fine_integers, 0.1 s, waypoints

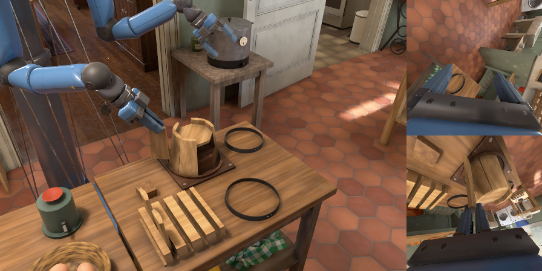R 484 -178 199, 59 27 -76, -27 95 13, 12. L 558 303 282, 70 12 -71, 72 -5 70, 94. Base. Camera 864 -917 743, -25 78 -58, 95 30 -1
48382,-17771,19944,-2812,24388,2801,1161,55764,30277,28166,18043,18097,8663,9400,0,0,0

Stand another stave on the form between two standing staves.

45351,-8242,19944,-6777,23891,4304,0,55789,30283,28188,17979,18142,8653,9400,-6,6,-2
